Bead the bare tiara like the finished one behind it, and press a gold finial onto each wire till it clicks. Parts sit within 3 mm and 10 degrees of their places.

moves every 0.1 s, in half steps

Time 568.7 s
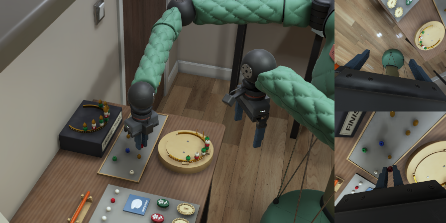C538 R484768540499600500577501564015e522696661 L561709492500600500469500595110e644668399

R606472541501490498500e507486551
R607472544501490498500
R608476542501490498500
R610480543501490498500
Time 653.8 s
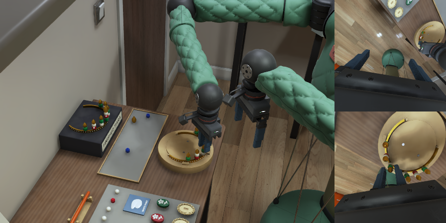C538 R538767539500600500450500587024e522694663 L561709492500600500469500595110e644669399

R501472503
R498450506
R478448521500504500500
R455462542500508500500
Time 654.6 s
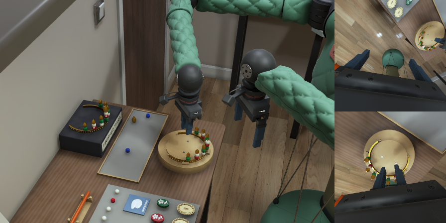C538 R521759554500600500460500592024e525689679 L561709492500600500469500595110e644668399

R416518574500516500500e519510555
R416518574499514502500
R415522576499514502500
R418524574500516500500
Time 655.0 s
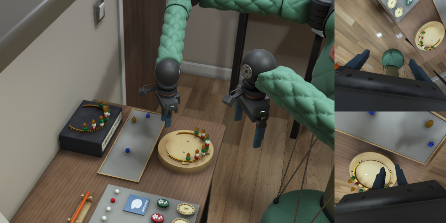C538 R503764569500600500470500595027e530690692 L561709492500600500469500595110e644669399

R415524576500516500500
R417524572499514502500
R417526572501514503500e510510519
R422528570502514501500e506510511
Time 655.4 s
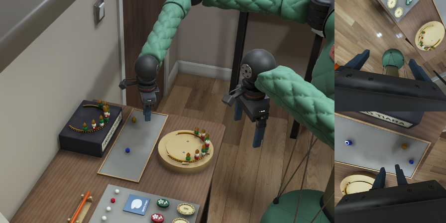C538 R486770584500600500480500598027e533692700 L561709492500600500469500595110e644669399

R435522558500512500500e505510509
R453516541499510502500
R476508523
R492502510
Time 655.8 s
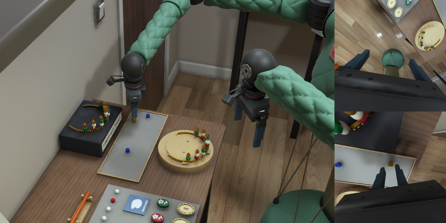C538 R475774593500600500487500599027e535693703 L561709492500600500469500595110e644669399

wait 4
R503496499
hold
R503496499
hold
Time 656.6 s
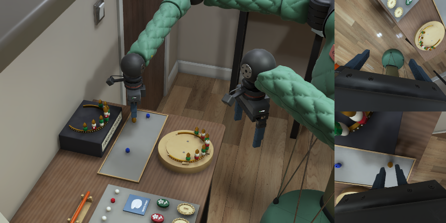C538 R475774593500600500487500599027e535693703 L561709492500600500469500595110e644669399

hold
R502512501
R504526500
R504534502
R502532501
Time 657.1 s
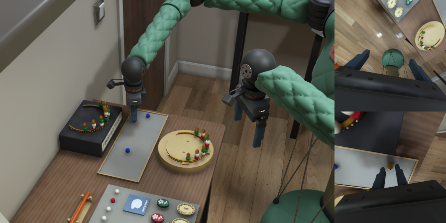C538 R475779593500600500487500599027e535695702 L561709492500600500469500595110e644669399

R502526501
R503516499
R502504501
R502500501
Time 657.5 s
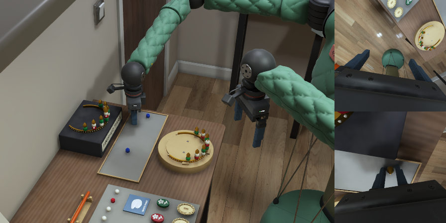C538 R475783593500600500487500599027e535697702 L561709492500600500469500595110e644669399

R502498501500500500473
hold
hold
hold
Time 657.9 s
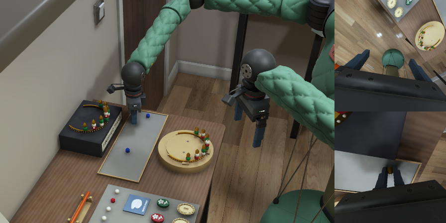C538 R475783593500600500487500599016e535697702 L561709492500600500469500595110e644669399

R505494498
R524486484500494500500
R547476469500486500500
R571464453500478500500
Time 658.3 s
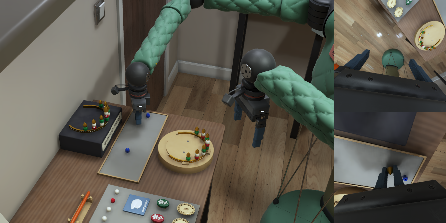C538 R481780589500600500481500598016e535697701 L561709492500600500469500595110e644669399

R584456443500474500500
R590450437500472500500e483486467
R590450439501472498500e481484462
R590448439501472498500e480484459
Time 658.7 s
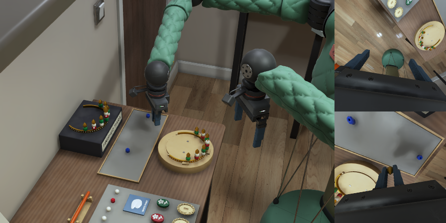C538 R499771577500600500462500592016e532693698 L561709492500600500469500595110e644668399

R593450436500472500500e480486459
R591450440500472500500e479484455
R590452439499472497500
R593458436499470497500
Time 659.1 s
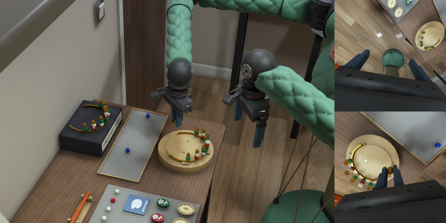C538 R517761564500600500444500583016e529689690 L561709492500600500469500595110e644669399

R595464435500470500500
R595472435500470500500
R592482438500472500500
R579496448500476500500e481504434
